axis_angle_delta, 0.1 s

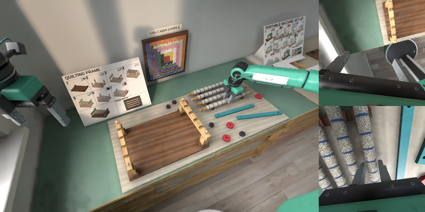R 510 -599 40, 0 0 -100, -94 33 0, 31. L 664 195 426, 0 0 -100, -71 -71 -1, 110. Base. Camera 296 112 709, 52 -42 -75, -67 -74 -5

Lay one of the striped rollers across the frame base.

right position: 0.0 0.0 -0.7; rotation: -0.14 -0.98 -0.12 0.1
left position: 0.0 0.0 0.0
base: 0.0 0.0 0.0
